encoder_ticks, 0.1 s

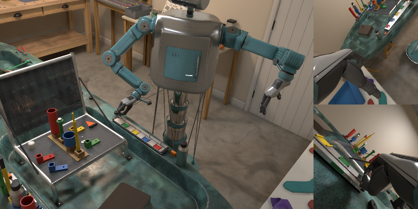R joints 12 47 -84 109 -47 -99 117, 296 -311 23, 43 -36 -83, 74 -39 55, 0, tips 18 36 106, 19 53 108, 7 45 63. L joints 71 71 -48 86 91 -94 -27, 431 460 355, -23 20 -95, -73 61 31, 96, tips 15 12 123, 21 -106 124, 4 -106 125. Torso joints 467. Base. Camera 1650 159 1066, -82 -15 -55, -23 97 6
2182,2588,1091,3285,1517,916,3384,0,18,36,106,19,53,108,7,45,63,2853,2860,1501,3032,3079,978,1741,96,15,12,123,21,-106,124,4,-106,125,467,0,0,2048

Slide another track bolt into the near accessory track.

2179,2583,1091,3272,1515,921,3390,0,19,39,104,20,49,106,7,45,63,2853,2860,1501,3032,3079,978,1740,96,15,12,123,21,-106,124,4,-106,125,467,0,0,2048
